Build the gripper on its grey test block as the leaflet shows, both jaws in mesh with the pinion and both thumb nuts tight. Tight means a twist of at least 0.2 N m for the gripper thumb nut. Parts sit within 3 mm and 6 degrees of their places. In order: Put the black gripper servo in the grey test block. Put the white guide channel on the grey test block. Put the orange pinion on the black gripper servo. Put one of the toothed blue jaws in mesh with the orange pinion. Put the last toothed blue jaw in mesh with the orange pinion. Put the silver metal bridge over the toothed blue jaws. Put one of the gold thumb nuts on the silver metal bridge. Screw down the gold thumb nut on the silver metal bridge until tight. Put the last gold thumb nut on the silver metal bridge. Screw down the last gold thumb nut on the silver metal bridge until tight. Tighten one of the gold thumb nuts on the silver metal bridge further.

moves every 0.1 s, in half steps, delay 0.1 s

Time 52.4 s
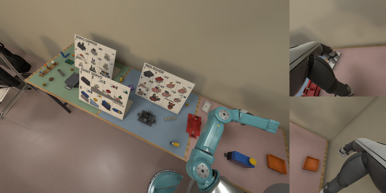C559 R736632222500600500574500567096t515488623i521606624m504606625e725625146 L688696327515599505533499406076t515499624i524408625m506408625e617649308

L423522566496464511500e471500517
L425522565495464512500e473496514
L426522567494462510500e477502512
L429528567493462508500e479510511
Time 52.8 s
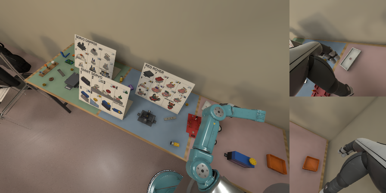C559 R737632222500600500574500567096t515488623i521606624m504606625e725625146 L669702342506600504560500420076t515499624i524408625m506408625e609650313

L432536570495464507500
L450550566495470507500
L473564558496476506500
L498562539499486503500
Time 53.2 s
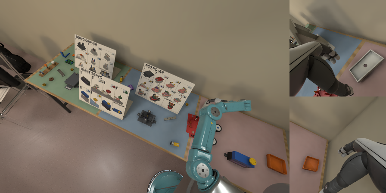C559 R736632222500600500574500567096t515488623i521606624m504606625e725625146 L658710355501600500576499435076t515499624i524408625m506408625e608654314

L513550521
L513528509
L508510503
hold
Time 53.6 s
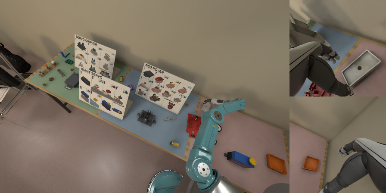C559 R737632222500600500574500567096t515488623i521606624m504606625e725625146 L660719359500600500579500438075t515499624i524408625m506408625e615661311

hold
L494528505500498500500
L489554510500496500500
L491562509
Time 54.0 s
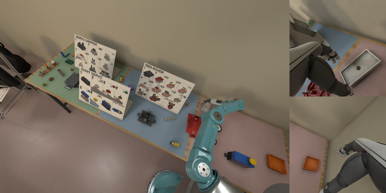C559 R737632222500600500574500567096t515488623i521606624m504606625e725625146 L659723360500600500579500439075t515499624i524408625m506408625e615662310

L497552504500498500500
L498536501
L500524500
hold
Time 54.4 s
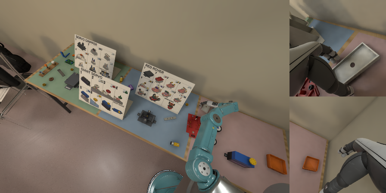C559 R737632222500600500574500567096t515488623i521606624m504606625e725625146 L658732361500600500580500440075t515499624i524408625m506408625e617668309

L500504500
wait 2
Lt500495500i500505500m500505500
hold
Li500505500m500505500
Lt500496500i500505500m500505500
